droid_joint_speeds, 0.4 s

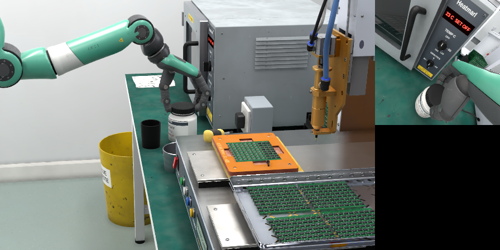R joints -6 11 96 0 -71 1, 683 87 107, 0 1 -100, 100 9 0, 62, tips 19 16 152, 30 98 154, 5 98 154. Camera 446 -1619 702, 14 92 -36, 99 -14 0

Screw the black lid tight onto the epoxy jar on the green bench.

[-0.28, 0.05, -0.08, -0.84, -0.25, 1.42, 0.61, 0.000, 0.000, 0.000, 0.000, 0.000, 0.000, 0.000, 0.000, 0.000]
